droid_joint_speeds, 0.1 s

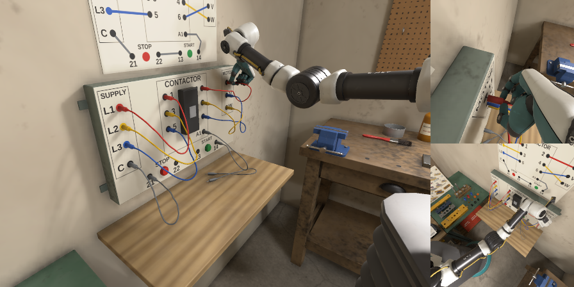R joints 70 37 44 -9 -94 94, 528 -672 372, 50 0 -87, -45 -86 -25, 0, tips 13 36 105, 20 55 108, 7 44 64, -9 41 58, -21 41 52. Torso joints 448. Base. Camera 349 306 549, 24 -88 -41, -97 -25 -2

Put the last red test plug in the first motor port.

[-0.03, 0.01, 0.06, 0.02, -0.03, 0.00, 1.00, 0.000, 0.000, 0.000, 0.000, 0.000, 0.000, 0.000, 0.000, 0.000, 0.000, 0.000, 0.000, -0.003, 0.011, -0.009, 0.000, 0.001, -0.001, 0.01]
